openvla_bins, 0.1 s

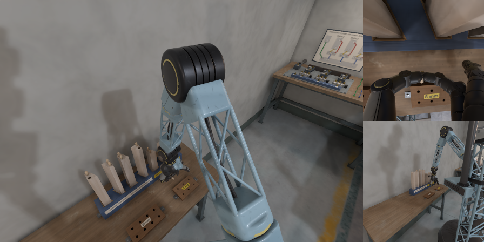R -57 322 966, 0 69 72, 78 -45 43, 0, tips 0 -15 158, 30 100 174, 0 8 160, -30 100 174. Base. Camera 908, 0 -77 -64

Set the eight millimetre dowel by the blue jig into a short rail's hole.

128 123 125 133 121 131 0 128 128 128 128 128 128 128 128 128 128 128 128 128 128 128
